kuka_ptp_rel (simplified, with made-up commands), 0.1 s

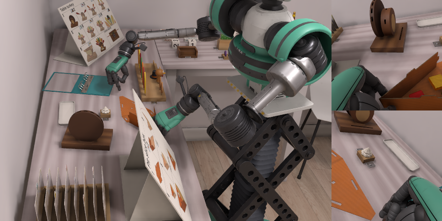R joints -17 53 21 83 91 -62 -45, 372 -495 36, -7 21 -98, 94 33 1, 0, tips 21 44 80, 17 48 125, 6 44 75, -10 40 66, -23 39 60. L joints 57 13 -105 107 6 -78 127, 326 -135 30, 5 -40 -92, -99 -15 1, 1, tips 16 -37 124, 16 -61 125, 7 -45 62, -10 -43 56, -22 -42 51. Torso joints 327. Base. Camera 902 1258 978, -34 -80 -50, -93 36 5

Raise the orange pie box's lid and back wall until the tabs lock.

R: PTP_REL {A1 0.50, A2 -0.35, A3 -0.56, A4 -0.81, A5 -0.06, A6 0.22, A7 -0.73}
L: GRIP(0.0)
L: SET_thumb({thumb_x 0.7, thumb_y -2.9, thumb_z -0.8})
L: SET_index({index_x 0.3, index_y 2.8, index_z -0.8})
